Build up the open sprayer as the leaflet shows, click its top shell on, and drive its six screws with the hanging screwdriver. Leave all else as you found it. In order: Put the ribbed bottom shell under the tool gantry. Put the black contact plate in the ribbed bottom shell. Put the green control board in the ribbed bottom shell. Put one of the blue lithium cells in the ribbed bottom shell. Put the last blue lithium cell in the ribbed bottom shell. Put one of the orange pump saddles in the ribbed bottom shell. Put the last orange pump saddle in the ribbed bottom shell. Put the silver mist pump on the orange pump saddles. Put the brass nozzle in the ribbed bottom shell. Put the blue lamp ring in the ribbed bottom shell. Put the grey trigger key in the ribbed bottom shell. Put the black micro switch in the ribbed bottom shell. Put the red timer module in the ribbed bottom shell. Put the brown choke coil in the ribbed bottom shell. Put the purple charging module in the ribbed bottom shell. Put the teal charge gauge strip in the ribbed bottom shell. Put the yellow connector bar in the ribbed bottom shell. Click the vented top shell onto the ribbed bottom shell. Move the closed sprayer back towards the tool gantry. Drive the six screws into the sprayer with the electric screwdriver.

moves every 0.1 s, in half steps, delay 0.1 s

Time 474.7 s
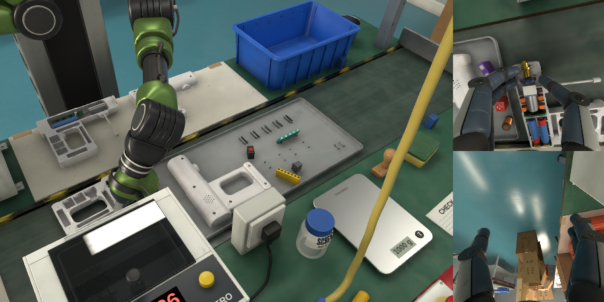C547 R299632427472595486544500410126t500425646i512574647m488574647e391607462 L463669361515598484407508465032t500525645i512478646m488474647e459602461

L500490504
L502482504i500499500
L502476502
L502478502
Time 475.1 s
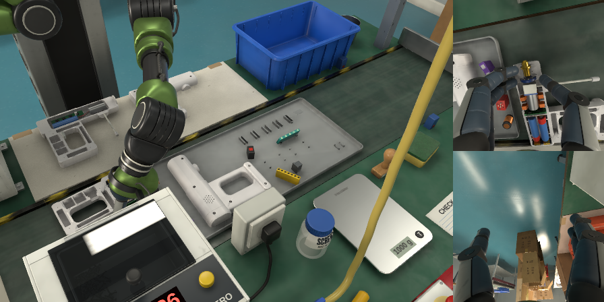C547 R299632427472595486544500410126t500425646i512574647m488574647e391607462 L463668361515598484407508465034t500526646i512476646m488474647e459603461

L500486502
hold
hold
hold
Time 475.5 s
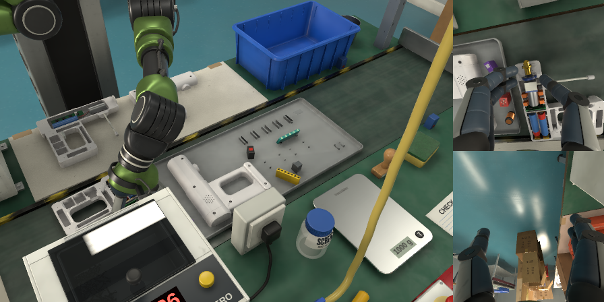C547 R299632427472595486544500410126t500425646i512574647m488574647e391607462 L464666361515598484407508465035t500526646i512475646m488474647e459603462

L513484511t500498499m500502499
L532470521502498502500t500494499i500503500m500505499
L562472538502496504500t500496500m500504500
L588484551504494504500t500497500i500502500m500502500
L605494562505492506500t500493498i500506499m500506499
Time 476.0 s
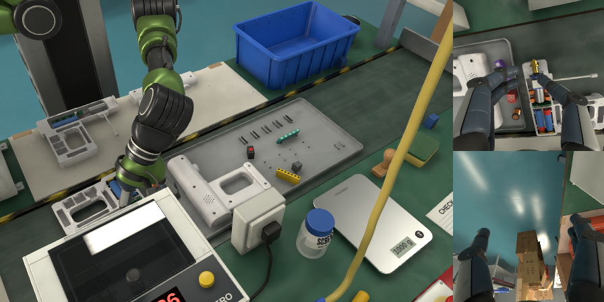C547 R299632427472595486544500410126t500425646i512574647m488574647e391607462 L468662364514598485407508464028t500522645i512477646m488478646e461604464

L613496565505492506500t500498500i500501500m500501500
L616500568507492505500t500495498i500504499m500505499
L618500568507490505500t500503501i500499501m500499501
L615498566509490505500
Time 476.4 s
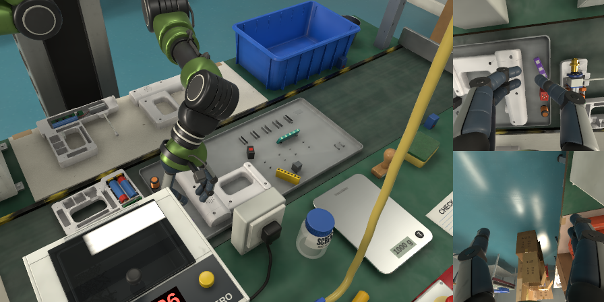C547 R299632427472595486544500410126t500425646i512574647m488574647e391607462 L490662376511599488409505460019t500518644i512481646m488482646e468605470

L615498566509488505500
L615498566509490505500m500499500
L616498568509490505500
L616498568507490505500t500501500
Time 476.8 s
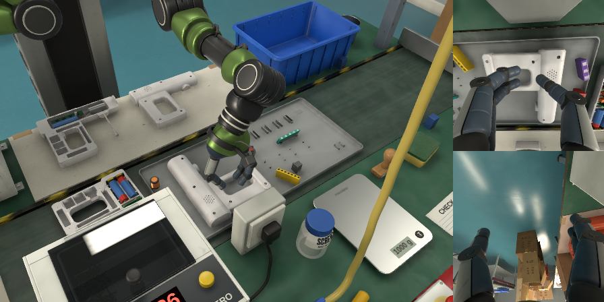C547 R299632427472595486544500410126t500425646i512574647m488574647e391607462 L509662386508599493411504455024t500521645i512479647m488480647e474605471

L615500566507490505500
L613500565507490505500
L609500563508490503500
L599502558506492503500
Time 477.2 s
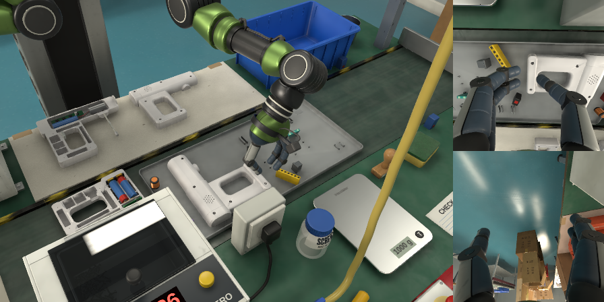C547 R299632427472595486544500410126t500425646i512574647m488574647e391607462 L532662399504600498414502449025t500522645i512479647m488480647e486601471

L584506550504494502500
L564512540504496502500
L547514529
L526510517
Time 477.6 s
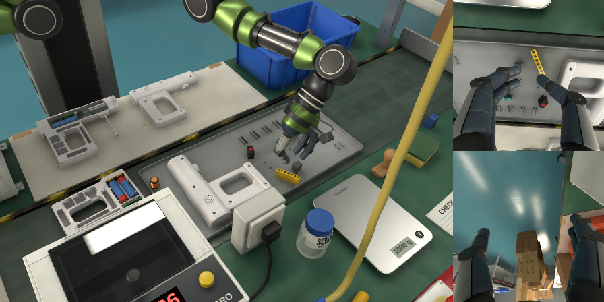C547 R300631427472595486544500410126t500425646i512574647m488574647e391607462 L545663406502600501416502446025t500522645i512479647m488480647e493598471

hold
L500500502
hold
hold
hold
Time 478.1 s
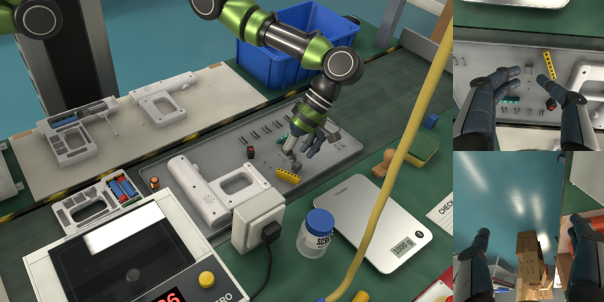C547 R299632427472595486544500410126t500425646i512574647m488574647e392607462 L548665408502600502416503446025t500522645i512479647m488480647e495596471

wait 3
L498498500
hold
hold
L498516500500496500500
L498534502500494500500
L498544502
L498540504
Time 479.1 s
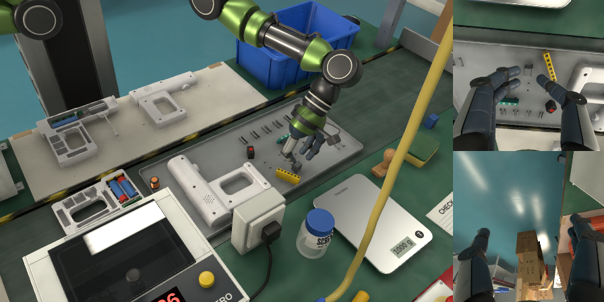C547 R299632427472595486544500410126t500425646i512574647m488574647e391607462 L548667408502600502417503444025t500522645i512479647m488480647e496596471

L498526502
hold
hold
hold
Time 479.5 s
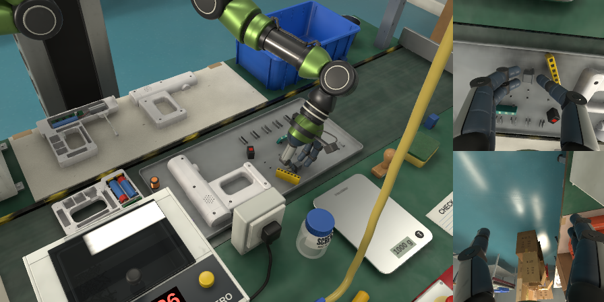C547 R300631427472595486544500410126t500425646i512574647m488574647e392607462 L548673408502600502417503444025t500522645i512479647m488480647e496595470

Lt500496500i500505500m500504500
Lt500490500m500505500
Lt500496500i500506500m500505500
Lt500495500i500506500m500505500
Lt500499500i500502500m500501500
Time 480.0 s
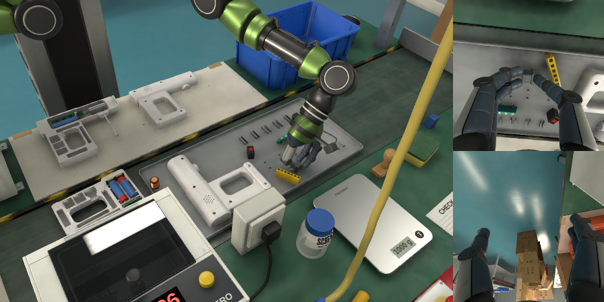C547 R299631427472595486544500410126t500425646i512574647m488574647e391607462 L548673408502600502417503444015t500516646i512483647m488483647e496595470

Lt500494498i500503499m500503499
Lt500490496i500506497m500506497
Lt500488495i500508496m500508497
Lt500490496
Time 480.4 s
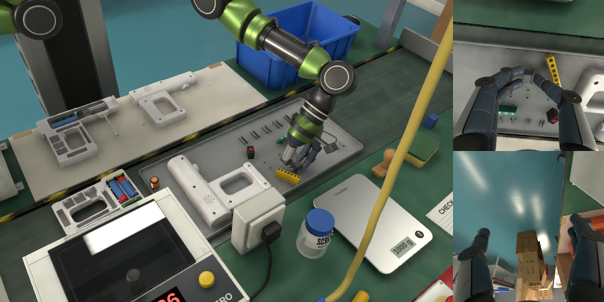C547 R299632427472595486544500410126t500425646i512574647m488574647e391607462 L548673408502600502417503444013t500515645i512484647m488485647e496595470

Lt500490496i500509497m500508497
hold
L498490502
L498484502
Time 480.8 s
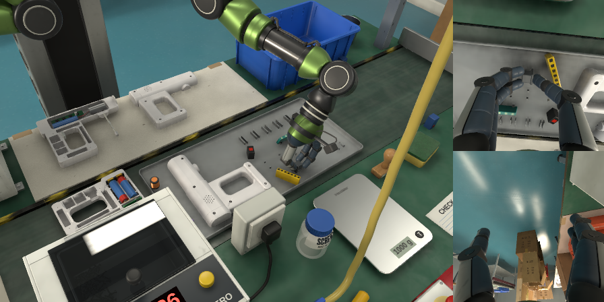C547 R299631427472595486544500410126t500425646i512574647m488574647e392607462 L548673408502600502417503444012t500514645i512485647m488485646e496595470

L498484502
hold
L498496500
hold
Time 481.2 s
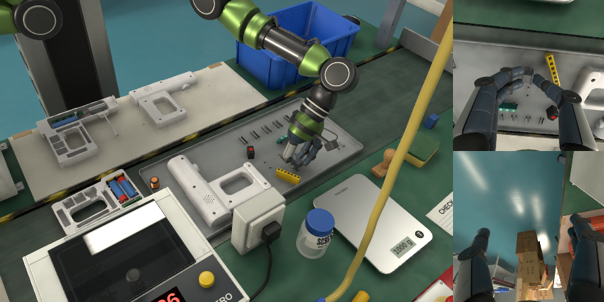C547 R299631427472595486544500410126t500425646i512574647m488574647e392607462 L548671408502600502417503444012t500514645i512485647m488485646e496596470

hold
R498496500 L498494500
R498482500e500482502 L498480500e500482500
R498464502e500464500 L498462502e500464500
R498448502e498450500 L498446502e500450500
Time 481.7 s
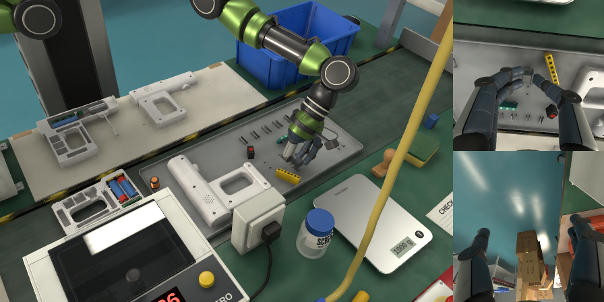C547 R300629427472595486544500410126t500425646i512574647m488574647e391604462 L548668408502600502417503444012t500514645i512485647m488485646e496593470

R498442502e498448500 L498440502e500448500
R498444500e498450500 L498442500e500448500
R498456500e500448502 L498454500e502446498
R498474500e502462504 L498472500e504460498
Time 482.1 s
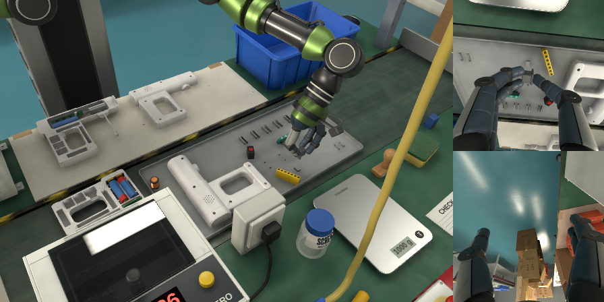C547 R299619427472595486544500410126t500425646i512574647m488574647e391595462 L548658408502600502417503444012t500514645i512485647m488485646e496584471

R498490502
hold
hold
hold
hold
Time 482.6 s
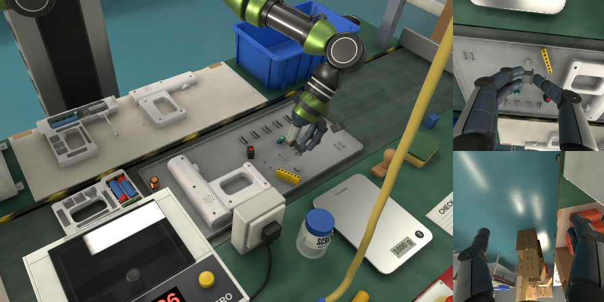C547 R300618427472595486544500410126t500425646i512574647m488574647e392593462 L548657408502600502417503444012t500514645i512485647m488485646e496582470

L474498497500506500500
L447500489500512500500
L414502481500522500500
L393502475500530500500
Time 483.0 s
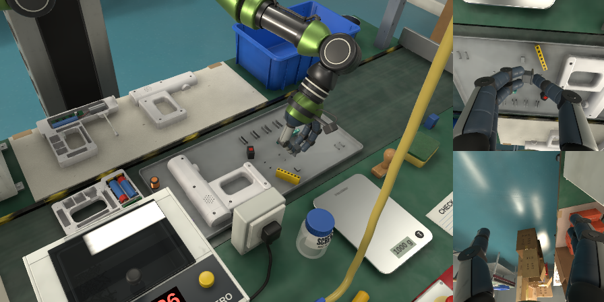C547 R300618427472595486544500410126t500425646i512574647m488574647e392593462 L541657407502600502414503449012t500514645i512485647m488485646e491585471

L379502472500538500500
L372502471500542502500
L370502469500546502500
L370504469500550502500
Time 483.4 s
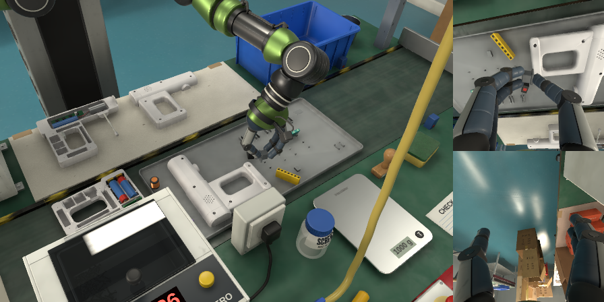C547 R299618427472595486544500410126t500425646i512574647m488574647e392593462 L519658402503600501404503471012t500514645i512485647m488485646e480589472

L368504471498554502500
L368504471498554502500
L368502471500556502500
L370502469500556500500
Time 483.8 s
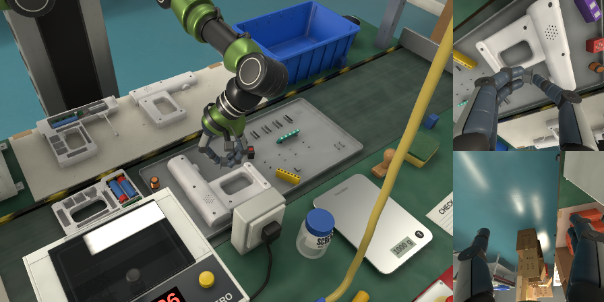C547 R299618427472595486544500410126t500425646i512574647m488574647e392593462 L499659397503600500400503500012t500514645i512485647m488485646e473591472

L370502471500556500500
L370504471500556502500
L370504471500556502500
L370502471500554502500
